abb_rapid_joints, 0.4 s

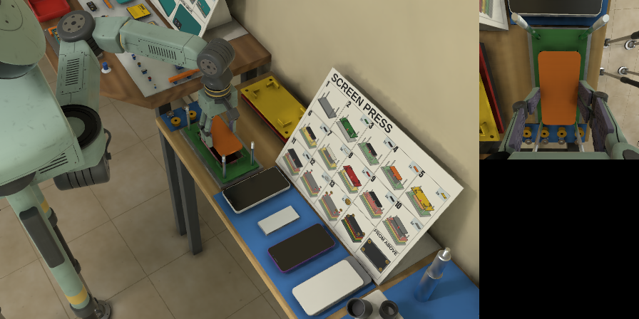R joints -73 99 78 128 75 94 32, 587 45 73, 0 -1 -100, -100 -1 0, 64. Torso joints 530. Camera 154 -799 1099, 32 55 -77, 86 -51 -1
MoveAbsJ [-72.7,98.6,78.0,128.4,75.4,93.8,32.4], vmax, fine, tool0;
g_MoveTo 64.0;
Set_torso [529.9];

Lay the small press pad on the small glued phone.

MoveAbsJ [-72.7,97.5,80.6,129.4,78.3,92.4,32.1], vmax, fine, tool0;
g_MoveTo 52.7;
